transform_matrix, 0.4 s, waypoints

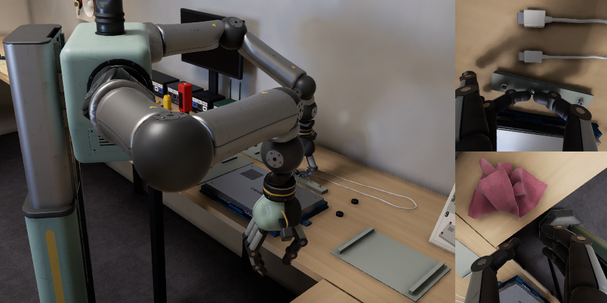R 356 -378 951, 0 -1 -100, -100 0 0, 36, tips 0 -28 145, 23 26 146, 0 26 147, -23 26 147. L 616 232 801, 1 0 -100, 64 -77 0, 3, tips 0 12 130, 23 -92 138, 0 -8 131, -23 -88 140. Base. Camera 123 -1101 1532, 17 89 -42, 98 -17 2
right matrix: -0.004 -1.000 -0.002 0.356 -1.000 0.004 -0.005 -0.378 0.005 0.002 -1.000 0.951; gripper: 0.036; thumb: 0.000 -0.028 0.145; index: 0.023 0.026 0.146; middle: 0.000 0.026 0.147; ring: -0.023 0.026 0.147
left matrix: 0.765 0.644 0.007 0.616 0.644 -0.765 0.000 0.232 0.005 0.004 -1.000 0.801; gripper: 0.003; thumb: 0.000 0.012 0.130; index: 0.023 -0.092 0.138; middle: 0.000 -0.008 0.131; ring: -0.023 -0.088 0.140
base: 0.000 0.000 0.000

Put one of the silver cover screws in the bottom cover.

right matrix: -0.004 -1.000 -0.001 0.355 -1.000 0.004 -0.006 -0.378 0.006 0.001 -1.000 0.951; gripper: 0.035; middle: 0.000 0.025 0.147
left matrix: 0.765 0.644 0.007 0.616 0.644 -0.765 0.000 0.232 0.005 0.004 -1.000 0.814; gripper: 0.001; thumb: 0.000 0.008 0.127; index: 0.023 -0.092 0.139; middle: 0.000 -0.002 0.128; ring: -0.023 -0.083 0.143
